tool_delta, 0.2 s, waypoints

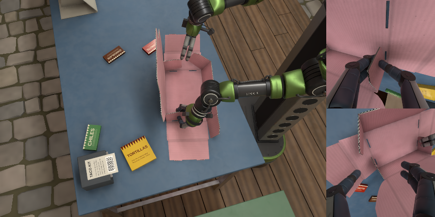R 101 957 729, -19 94 -29, -17 -33 -93, 90, tips 0 -54 145, 12 53 147, -12 53 147. L 70 1063 461, -41 86 31, -9 30 -95, 0, tips 0 3 143, 12 -11 148, -12 -9 146. Base. Camera 1105, 0 90 43, 100 0 0

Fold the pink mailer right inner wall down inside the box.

R486440462482496517501t500500500i500500500m500500500 L502501504500501500500t500487495i500527484m500517492 B500500500
